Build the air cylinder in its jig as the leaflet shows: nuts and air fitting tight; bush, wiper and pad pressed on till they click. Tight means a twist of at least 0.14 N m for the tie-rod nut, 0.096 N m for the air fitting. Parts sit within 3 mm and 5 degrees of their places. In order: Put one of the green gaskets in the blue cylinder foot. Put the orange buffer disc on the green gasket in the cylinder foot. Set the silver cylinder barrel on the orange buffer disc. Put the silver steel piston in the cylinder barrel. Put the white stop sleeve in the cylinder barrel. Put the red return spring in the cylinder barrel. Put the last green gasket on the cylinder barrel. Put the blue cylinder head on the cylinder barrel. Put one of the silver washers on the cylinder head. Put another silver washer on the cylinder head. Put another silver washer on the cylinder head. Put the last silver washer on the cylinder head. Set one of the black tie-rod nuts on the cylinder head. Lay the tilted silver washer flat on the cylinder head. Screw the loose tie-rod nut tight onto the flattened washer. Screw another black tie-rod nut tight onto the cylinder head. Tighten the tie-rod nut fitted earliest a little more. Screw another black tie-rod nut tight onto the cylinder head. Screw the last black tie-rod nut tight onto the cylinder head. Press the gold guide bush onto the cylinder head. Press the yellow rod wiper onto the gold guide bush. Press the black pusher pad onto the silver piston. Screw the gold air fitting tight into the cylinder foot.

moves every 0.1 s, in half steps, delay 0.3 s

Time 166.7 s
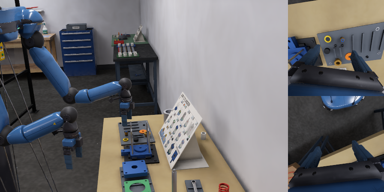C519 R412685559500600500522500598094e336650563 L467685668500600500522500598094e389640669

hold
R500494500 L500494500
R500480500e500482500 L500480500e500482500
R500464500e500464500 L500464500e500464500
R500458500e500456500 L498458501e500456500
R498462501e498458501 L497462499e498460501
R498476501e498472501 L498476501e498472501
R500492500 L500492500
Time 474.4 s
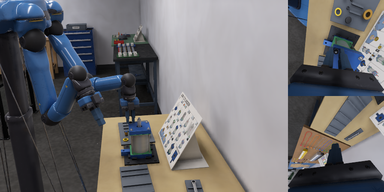C519 R450631542541586470560500580000e382640592 L474668630500600500594500533019e410621676

L500500500498394501500
L500500500498394501500
L500500500500394500500
L500500500500394500500
L500498500500394500500
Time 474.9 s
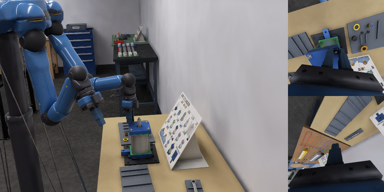C519 R450631542541586470560500580000e382640592 L474668630500600500513500599019e410621676

L498498501500396500500
L498500501500396500500
L500500500500394500500
L500500500500394500500
L500500500500394500500
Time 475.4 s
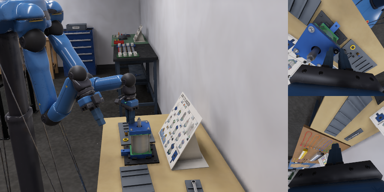C519 R450632542541586470560500580000e382640592 L474668630500600500423500564019e410621676

L500500500500402500500
L500498500500440500500
L500498500500480500500
hold
L498500501500500500500
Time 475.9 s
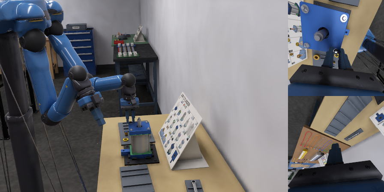C519 R450631542541586470560500580000e382640592 L474668630500600500402500481019e410621676

L498500501500500500489
hold
hold
hold
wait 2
L500500500500508500500
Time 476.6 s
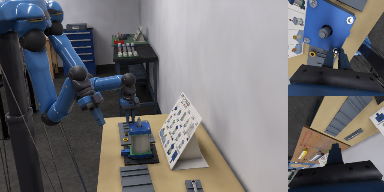C519 R450632542541586470560500580000e382640592 L474668630500600500404500472013e410621676

L500500500500544500500
L500500500500584500500
L500500500500602500500
L499500498500604500500
L499500498500606500500
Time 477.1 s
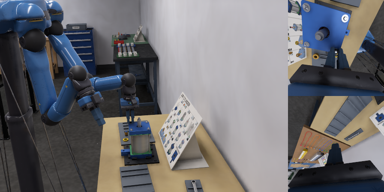C519 R450631542541586470560500580000e382640592 L474668630500600500400500505012e410621676

L499500498500606500500
L499500498500606500500
L497500499500606500500
L498500501500606500500
L498500501500606500500
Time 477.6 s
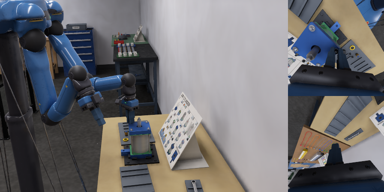C519 R450631542541586470560500580000e382640592 L474668630500600500442500582012e410621676

L498500501500604500500
L498500501500604500500
L498500501500606500500
L498500501500606500500
L498500501500604500500
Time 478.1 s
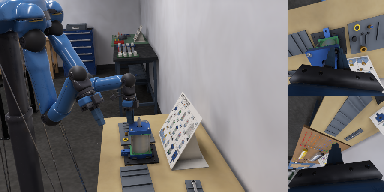C519 R450632542541586470560500580000e382640592 L474668630500600500538500592012e410621676

L498500501500606500500
L498500501502606499500
L498500501502604499500
L498500501500606500500
L498500501500606500500
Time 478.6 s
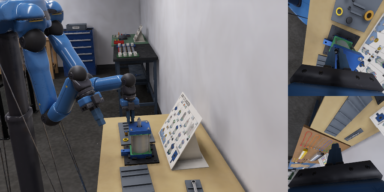C519 R450632542541586470560500580000e382640592 L474668630500600499600500507012e410621676

L498500501500606500500
L500500500500606500500
L500500500500604500500
L500500500500604500500
L500500500500606500500
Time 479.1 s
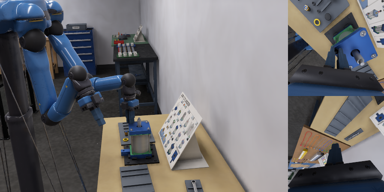C519 R450632542541586470560500580000e382640592 L474668630500600500559500419012e410621676

L500500500500598500514
L500500500500560500507
L500500500500522500500
hold
L500500500500492500500
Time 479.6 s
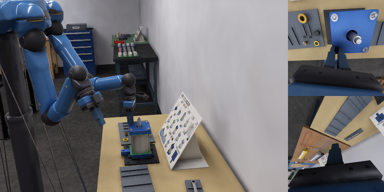C519 R450631542541586470560500580000e382640592 L474668630499600500480500402012e410621676

L500498500500454500500
L500498500500414500500
L500500500500398500500
L500500500500396500500
L498500501500394500500
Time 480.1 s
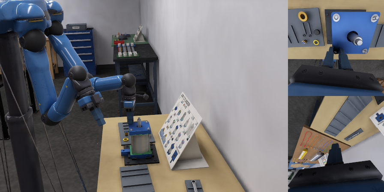C519 R450632542541586470560500580000e382640592 L474668630499600500499500400019e410621676

L500498500502394499500
L500500500500394500500
L500500500500396500500
L498500501500396500500
L500498500500394500500
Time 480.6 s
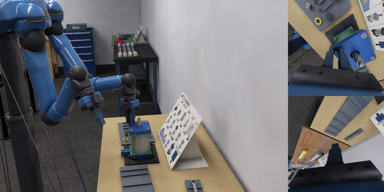C519 R450631542541586470560500580000e382640592 L474668630500600500589500455019e410621676

L500500500500394500500
L500500500500394500500
L498500501500394500500
L498498501500394500500
L500498500500394500500
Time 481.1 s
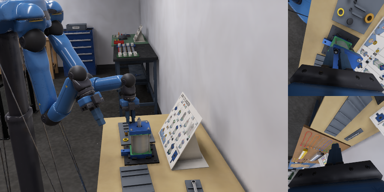C519 R450631542541586470560500580000e382640592 L474668630500600500591500542019e410621676

L500500500498396501500
L500500500498396501500
L500500500500394500500
L500500500500394500500
L500498500500394500500
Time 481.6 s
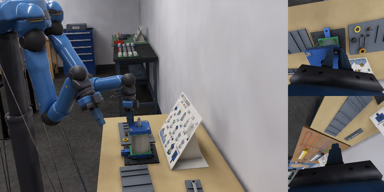C519 R450631542541586470560500580000e382640592 L474668630500600500513500599019e410621676

L500498500500396500500
L500500500500396500500
L498500501500394500500
L498500501500394500500
L500500500500394500500
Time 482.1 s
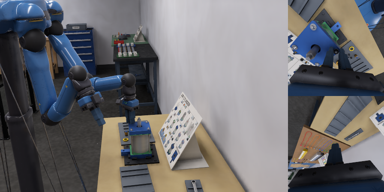C519 R450631542541586470560500580000e382640592 L474668630500600500423500564019e410621676

L500500500500402500500
L500498500500440500500
L500498500500480500500
hold
hold
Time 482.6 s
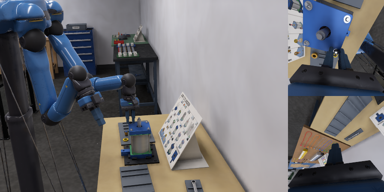C519 R450631542541586470560500580000e382640592 L474669630500600500403500476019e410621676

L498500501500500500489
hold
hold
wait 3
L500500500500508500500
L500500500500546500500
